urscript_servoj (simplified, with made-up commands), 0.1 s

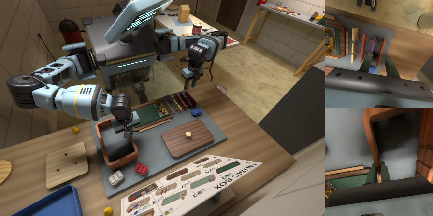R joints 140 33 -109 105 -75 79 66, 490 -142 58, -2 0 -100, 3 -100 0, 12. L joints 137 64 -88 130 106 -98 -112, 380 268 123, 0 1 -100, 0 100 1, 37. Torso joints 361. Base. Camera 880 -180 681, -57 31 -76, 45 89 3
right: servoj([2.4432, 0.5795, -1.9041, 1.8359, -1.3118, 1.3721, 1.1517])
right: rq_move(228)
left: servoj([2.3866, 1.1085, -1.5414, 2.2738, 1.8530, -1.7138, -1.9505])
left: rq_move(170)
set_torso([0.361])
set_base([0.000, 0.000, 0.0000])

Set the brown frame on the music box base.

right: servoj([2.4506, 0.5807, -1.8981, 1.8350, -1.3035, 1.3806, 1.1503])
right: rq_move(255)
left: servoj([2.3869, 1.1091, -1.5412, 2.2748, 1.8532, -1.7138, -1.9501])
